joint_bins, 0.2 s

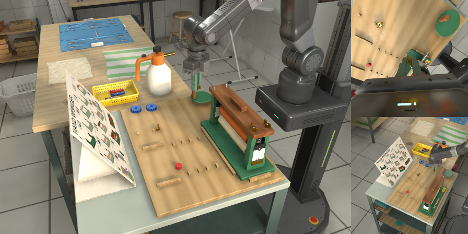R joints -6 29 93 0 58 61, 510 -15 192, 0 -1 -100, -81 -59 1, 13. Torso joints 529. Base. Camera 873 911 741, -24 -79 -57, -95 30 -2

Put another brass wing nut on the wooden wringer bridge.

117 108 139 127 136 150 0 128 128 128 128
